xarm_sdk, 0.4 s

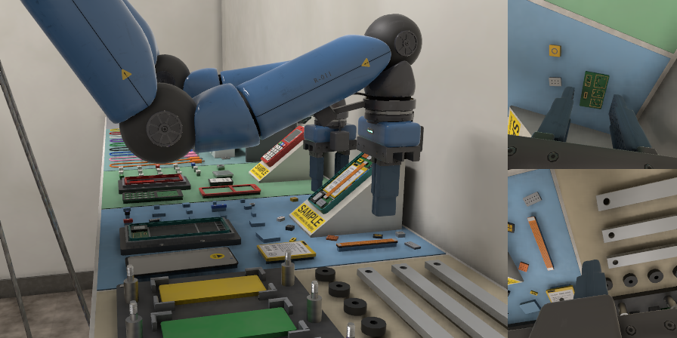R 570 -199 89, 0 0 -100, 0 -100 0, 0. L 616 141 32, 0 0 -100, 98 19 -1, 44. Base. Camera 224 -891 314, 22 95 -22, 97 -23 0
right.set_servo_cartesian([569.6, -199.3, 89.1, 179.9, 0.1, 0.0])
right.set_gripper_position(0)
left.set_servo_cartesian([616.1, 140.9, 32.3, -179.7, 0.2, 100.7])
left.set_gripper_position(402)
base.move(0.0, 0.0, 0.0)

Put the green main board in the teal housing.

right.set_servo_cartesian([569.4, -199.4, 89.2, 179.9, 0.1, 0.0])
right.set_gripper_position(1)
left.set_servo_cartesian([616.9, 141.9, 21.6, -179.8, 0.2, 100.3])
